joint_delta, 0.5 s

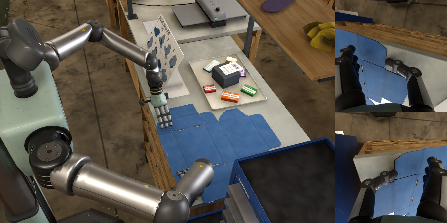R joints 88 50 -118 95 -45 10 49, 523 -225 7, 2 35 -94, 5 94 35, 62, tips 0 5 135, 23 84 142, 0 84 142, -23 84 142. L joints 86 41 -115 83 -49 15 42, 568 199 8, -2 -35 -94, 5 94 -35, 62, tips 0 -4 137, 23 -84 142, 0 -84 142, -23 -84 142. Torso joints 809. Base. Camera 157 -859 1225, 27 64 -72, 92 -40 -1

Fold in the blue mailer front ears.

R499500500499501500499501t500500499i500500500m500500500r500500500 L500500500500500500500501t500499500i500500500m500500500r500500500 B500500500
